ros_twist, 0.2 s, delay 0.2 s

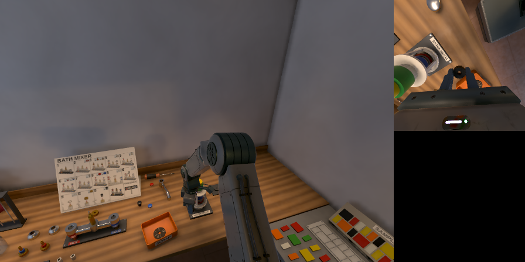R 588 65 132, 0 1 -100, -94 34 0, 28. Base. Camera 14 135 839, 88 -15 -45, -16 -99 0

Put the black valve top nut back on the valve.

twist: {linear: {x: 0.064, y: -0.035, z: 0.127}, angular: {x: -0.01, y: -0.04, z: 2.03}}
gripper: {position: 0.020}
cmd_vel: {linear: {x: 0.000, y: 0.000}, angular: {z: 0.00}}
